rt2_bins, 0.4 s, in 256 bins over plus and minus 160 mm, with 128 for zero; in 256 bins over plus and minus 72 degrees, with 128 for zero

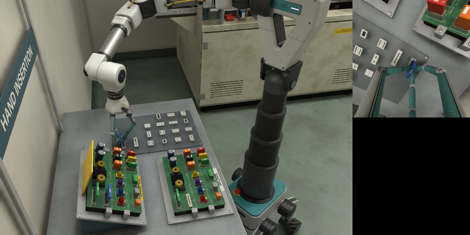R 573 -310 41, 1 0 -100, 85 -53 0, 2, tips 0 -5 198, 4 7 196, -5 7 196. Base. Camera 1062 547 892, -53 -58 -61, -74 68 -1

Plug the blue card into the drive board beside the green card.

0 128 128 135 128 128 128 224 128 128 128 128 128 128 128 128 128 128 128 128
